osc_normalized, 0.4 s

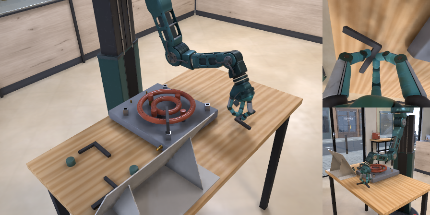R 503 -143 52, 0 4 -100, -80 59 3, 8, tips 0 -23 153, 6 4 147, -6 4 147. Base. Camera 584 -1194 809, -31 76 -57, 94 35 -5

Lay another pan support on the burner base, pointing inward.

[-0.122, 0.556, 0.376, 0.414, 0.044, 0.198, 0.84, 0.000, 0.000, 0.006, -0.032, -0.007, -0.031, 0.038, -0.013, -0.031, 0.000, 0.000, 0.000]
